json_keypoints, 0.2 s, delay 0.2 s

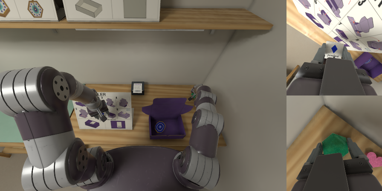R 651 -495 32, 44 -39 -81, -67 -74 0, 82. L 343 248 214, 12 4 -99, 45 -89 3, 53. Base. Head 0 52. Camera 19 -2 823, 61 0 -79, 0 -100 0
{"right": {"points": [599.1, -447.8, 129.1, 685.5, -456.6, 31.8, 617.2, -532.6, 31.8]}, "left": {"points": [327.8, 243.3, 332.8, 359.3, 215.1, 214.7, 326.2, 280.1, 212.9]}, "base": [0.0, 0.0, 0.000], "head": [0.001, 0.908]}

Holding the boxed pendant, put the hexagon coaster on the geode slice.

{"right": {"points": [598.3, -447.4, 141.0, 681.1, -459.9, 43.5, 619.5, -528.5, 43.6]}, "left": {"points": [326.7, 244.1, 333.0, 356.2, 220.0, 214.9, 327.4, 276.6, 213.2]}}
